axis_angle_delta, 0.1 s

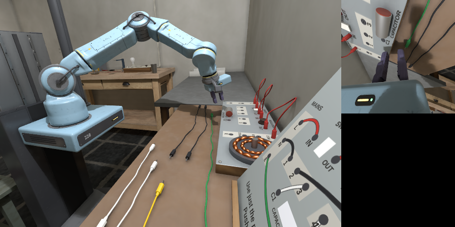R 650 222 92, 23 20 -95, -81 -50 -30, 21. Base. Camera 693 -494 304, -31 88 -35, 95 31 -7

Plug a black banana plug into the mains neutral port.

position: -1.5 2.9 -0.4; rotation: 0.57 0.62 -0.54 9.2
base: 0.0 0.0 0.0
